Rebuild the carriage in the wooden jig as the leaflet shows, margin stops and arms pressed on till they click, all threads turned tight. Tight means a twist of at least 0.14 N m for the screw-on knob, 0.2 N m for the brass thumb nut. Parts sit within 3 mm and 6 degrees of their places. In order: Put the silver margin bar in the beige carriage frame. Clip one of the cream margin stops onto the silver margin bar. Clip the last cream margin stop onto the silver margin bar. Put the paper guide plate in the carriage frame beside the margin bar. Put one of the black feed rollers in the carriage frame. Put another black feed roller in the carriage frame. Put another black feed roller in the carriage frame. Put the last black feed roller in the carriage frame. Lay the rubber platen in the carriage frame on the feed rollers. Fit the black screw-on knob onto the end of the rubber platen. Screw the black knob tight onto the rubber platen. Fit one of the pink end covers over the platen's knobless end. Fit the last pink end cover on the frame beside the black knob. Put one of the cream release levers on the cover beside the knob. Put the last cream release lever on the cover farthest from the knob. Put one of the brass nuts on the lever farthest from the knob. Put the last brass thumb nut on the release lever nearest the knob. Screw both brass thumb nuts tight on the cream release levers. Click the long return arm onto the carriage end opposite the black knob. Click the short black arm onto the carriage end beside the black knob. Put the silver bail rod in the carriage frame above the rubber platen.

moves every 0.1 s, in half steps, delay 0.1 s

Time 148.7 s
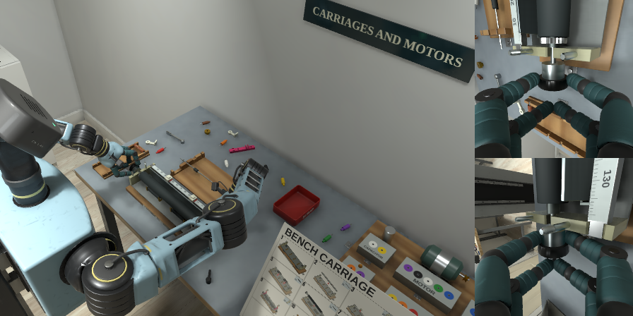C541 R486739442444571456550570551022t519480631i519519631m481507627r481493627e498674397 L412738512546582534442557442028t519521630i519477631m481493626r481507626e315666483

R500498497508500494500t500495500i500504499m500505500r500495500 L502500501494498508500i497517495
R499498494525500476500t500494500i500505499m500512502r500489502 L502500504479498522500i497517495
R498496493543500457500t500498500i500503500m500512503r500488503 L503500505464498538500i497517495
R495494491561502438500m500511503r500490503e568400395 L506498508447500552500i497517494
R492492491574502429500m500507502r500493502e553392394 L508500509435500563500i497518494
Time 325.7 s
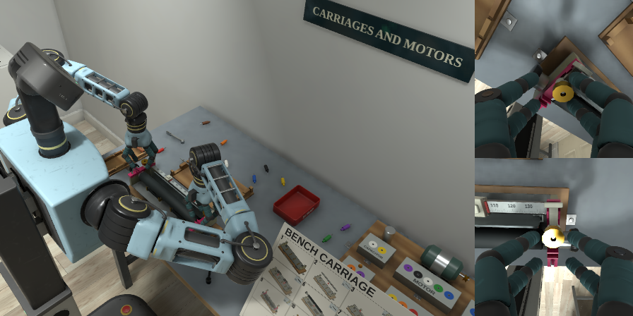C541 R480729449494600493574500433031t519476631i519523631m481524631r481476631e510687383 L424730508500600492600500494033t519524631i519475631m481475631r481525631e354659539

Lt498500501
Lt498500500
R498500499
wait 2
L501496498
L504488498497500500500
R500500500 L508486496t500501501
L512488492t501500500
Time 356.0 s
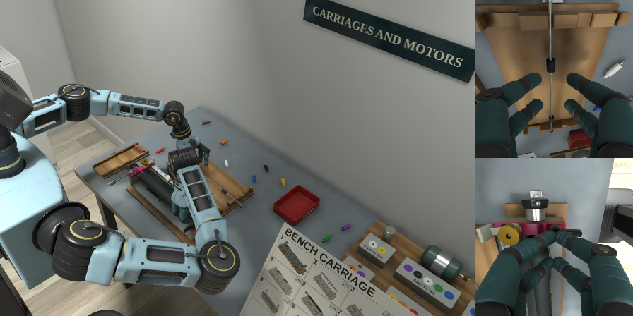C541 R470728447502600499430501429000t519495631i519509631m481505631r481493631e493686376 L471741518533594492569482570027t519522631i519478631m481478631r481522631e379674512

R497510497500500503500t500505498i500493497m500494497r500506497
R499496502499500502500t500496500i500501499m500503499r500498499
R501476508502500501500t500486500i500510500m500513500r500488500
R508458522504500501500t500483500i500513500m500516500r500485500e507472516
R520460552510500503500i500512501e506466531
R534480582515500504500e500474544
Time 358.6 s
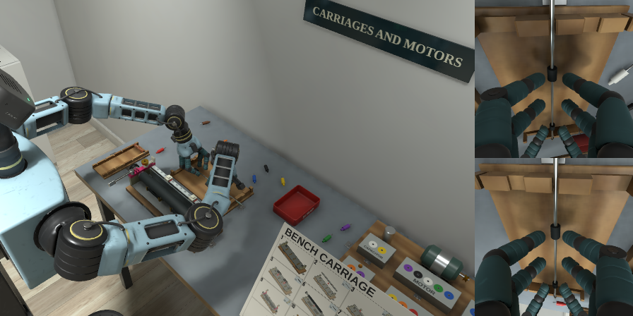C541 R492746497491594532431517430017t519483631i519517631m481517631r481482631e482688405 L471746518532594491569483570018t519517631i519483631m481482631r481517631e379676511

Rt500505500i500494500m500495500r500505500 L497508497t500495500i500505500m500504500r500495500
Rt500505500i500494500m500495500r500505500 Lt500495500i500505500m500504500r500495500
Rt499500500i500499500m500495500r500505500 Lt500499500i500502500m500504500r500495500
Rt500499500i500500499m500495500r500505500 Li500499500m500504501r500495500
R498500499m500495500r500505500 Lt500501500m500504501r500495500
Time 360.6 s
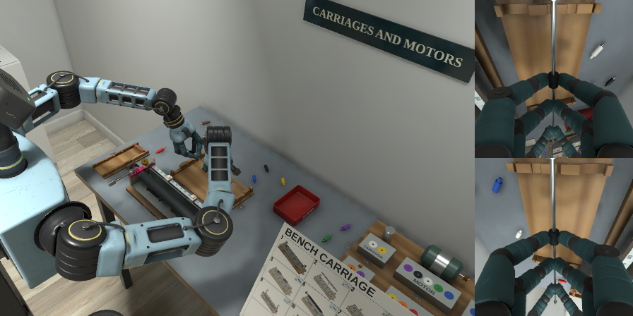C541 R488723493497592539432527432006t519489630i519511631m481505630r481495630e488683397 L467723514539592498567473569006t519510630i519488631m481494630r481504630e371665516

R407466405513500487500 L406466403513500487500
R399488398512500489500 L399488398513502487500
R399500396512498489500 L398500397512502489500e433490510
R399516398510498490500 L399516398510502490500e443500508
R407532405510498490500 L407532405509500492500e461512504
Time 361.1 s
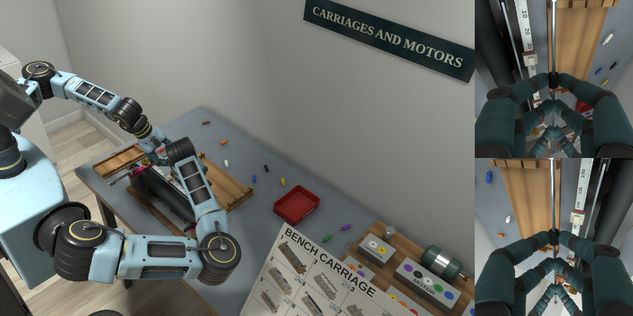C541 R469717474507588548435540435006t519489630i519511631m481505630r481495630e493683379 L448717495548588507564460565006t519510630i519488631m481494630r481504630e353660521

R431556429 L431556429506500492500e478528502
R460568457505500497500 L459570459504500495500
R483558483 L483556483
R494534495500500500500 L494532495
hold
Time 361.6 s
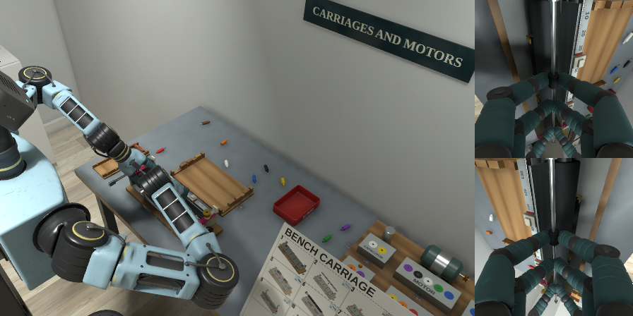C541 R458727463510585552437546437006t519489630i519511631m481505630r481495630e492689369 L437728484552585511562454564006t519510630i519488631m481494630r481504630e348665521

hold
hold
hold
R498500499t500513494i500475486 L498500499
R497504500 L499504502
R497506500 L499506502
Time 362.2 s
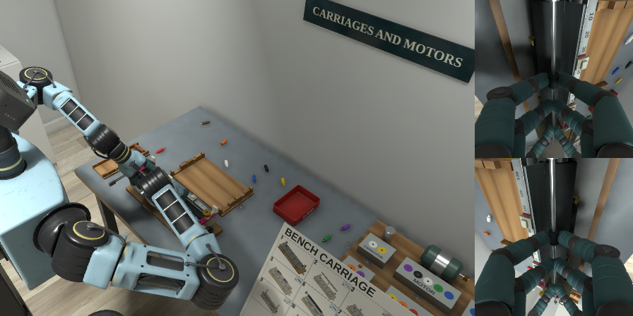C541 R458728463510585552437545437006t519489630i519511631m481505630r481495630e492690369 L437728484551585510562455564006t519510630i519488631m481494630r481504630e348666521

R497506500
R498506499 L497504500
R498506499 L498506499
R498508499 L498510499
R498510499 L498512499
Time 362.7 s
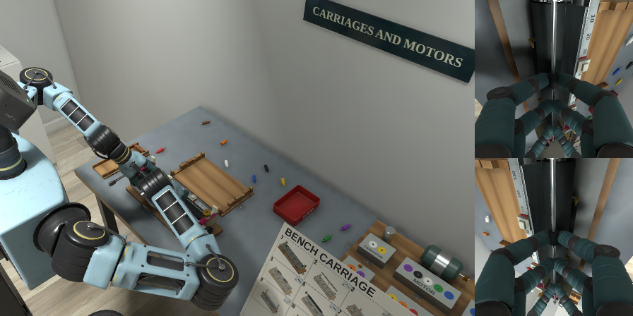C541 R458730463510585552437545437006t519489630i519511631m481505630r481495630e492690369 L437730484551585510562455564006t519510630i519488631m481494630r481504630e348666521

R498510499 L498512499
R498510499 L498510499
R498510499 L498510499
R498510499 L497510497
R498508499 L497508497
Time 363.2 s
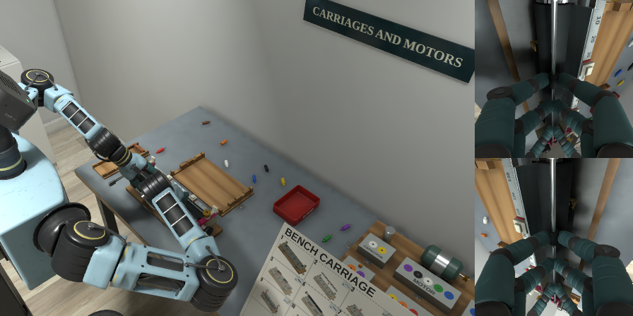C541 R458732463510585552437545437006t519489630i519511631m481505630r481495630e491691369 L437732484551585510562455564006t519510630i519488631m481494630r481504630e348667521

hold
R498498499 L498498499
hold
hold
hold
hold
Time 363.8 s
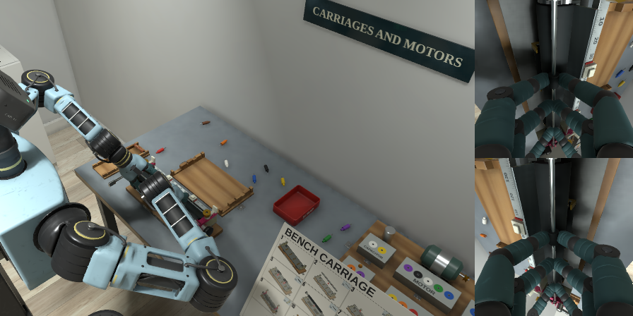C541 R458732463510585552437545437006t519489630i519511630m481505630r481495630e491691369 L437733484551585510562455564006t519511630i519489631m481494630r481504630e348668521

hold
Rt500510496i500483491m500485492r500514492 L497498497t500489496i500517492m500515492r500485492
R500498497t500503499i500495498m500496498r500504498 Lt500497499i500505498m500505498r500495498
R500496497t500499500i500501500m500501500r500499500 L497496497t500501500i500499500m500499500r500501500
R498494496t500496500i500503500m500504500r500497500 L497494497t500503500i500496500m500497500r500503500
R498482490t500494500i500505500m500506500r500494500 L490482497t500505500i500495500m500494500r500506500
R497466482t500482500i500517499m500519500r500481500 L481466498t500518500i500482500m500481500r500521500
R506444467492500501500t500487501i500514500m500519501r500482501 L467446506499500507500t500514500i500486500
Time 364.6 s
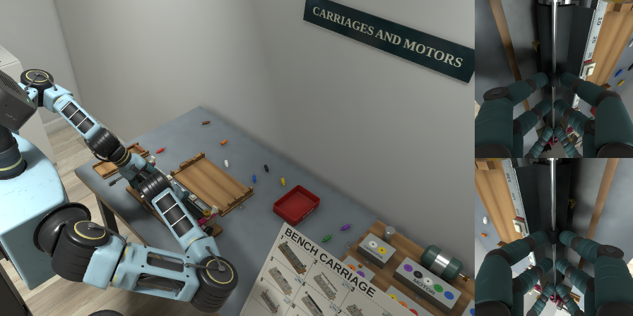C541 R458730462510585552437545437021t519480631i519518631m481513630r481487630e492690368 L436730484551585511562455564021t519519631i519482631m481486631r481512631e347667521

R520428449483498502500r500486500 L451430520499502517500t500509500i500490500m500486500r500516500
R538422428469496503500r500493500 L431422534496504530500i500497500
R552424411461494504500 L414422546494504539500
R557426400454494506500 L402424552492506545500
R558428396451494507500m500501500 L398426554491506549500
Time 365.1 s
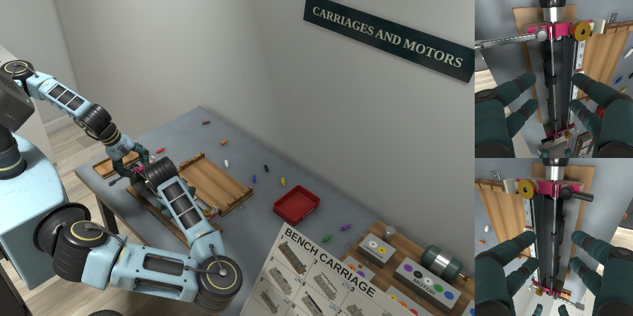C541 R465715447507594534438531428040t519472631i519528631m481527631r481473631e495680361 L421716491534594507571469563040t519528631i519472631m481472631r481528631e334659520

R558428393450494508500 L396426555491506549500e450466485
R557430394452494508500 L398428554491506547500
R553436402460496509500 L407436548493506541500
R544446417469496506500 L419446540495504532500
R530464444479498504500 L446464526496502520500
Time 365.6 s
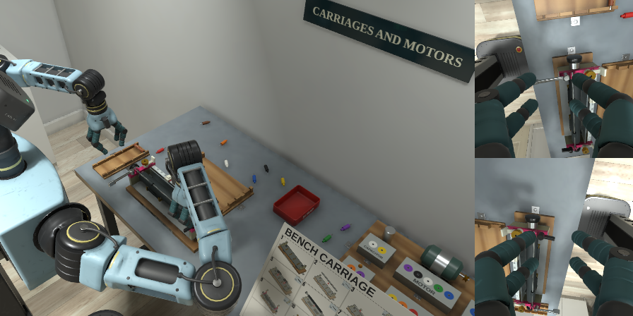C541 R477702426500600505440504420040t519472631i519528631m481528631r481473631e494671353 L401702502505600501579496561040t519528631i519472631m481472631r481528631e323654517

hold
L489494504
hold
hold
hold
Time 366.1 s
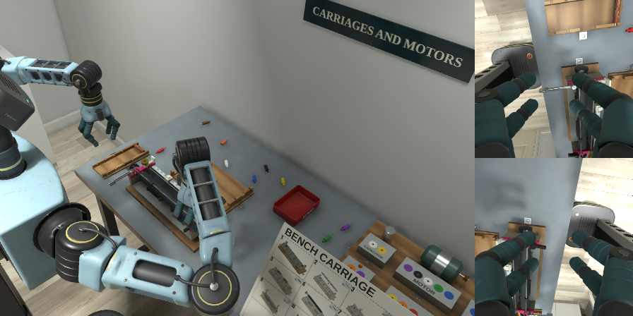C541 R479700422500600500440500420040t519472631i519528631m481528631r481473631e494670352 L397700504501600500579500561040t519528631i519472631m481472631r481528631e322654517

hold
hold
R498498499
hold
hold
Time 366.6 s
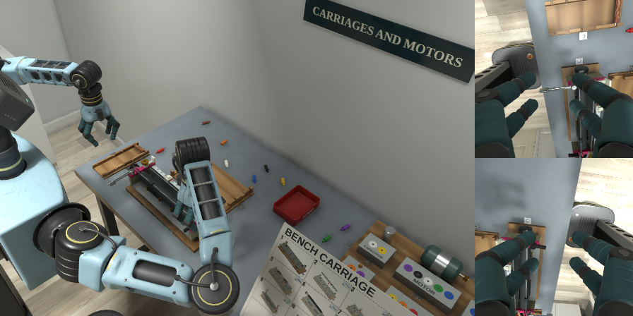C541 R479699422500600500440500420040t519472631i519528631m481528631r481473631e494670352 L397700504500600500579500561040t519528631i519472631m481472631r481528631e322654517

hold
hold
hold
hold
hold
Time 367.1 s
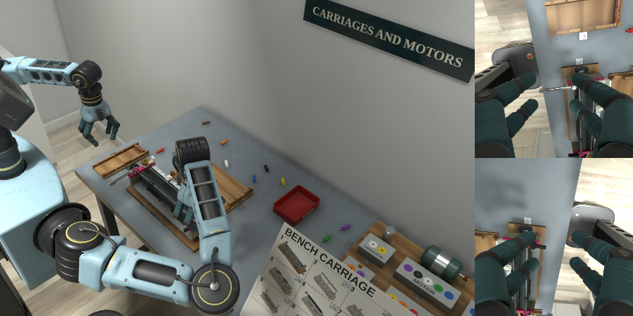C541 R479699422500600500440500420040t519472631i519528631m481528631r481473631e494670352 L397700504500600500579500561040t519528631i519472631m481472631r481528631e322654517

done
